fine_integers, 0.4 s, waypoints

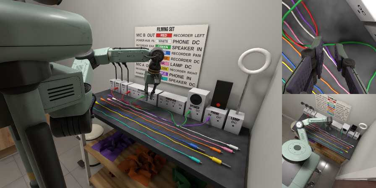R 670 11 942, 3 17 -98, 77 -64 -9, 19. Base. Camera 59 -414 1252, 73 58 -37, 63 -78 3
66985,1116,94158,-27137,-12634,-1454,1907,0,0,0

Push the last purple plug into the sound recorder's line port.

66198,17821,93829,-24311,-18092,-1280,1906,4,-2,1
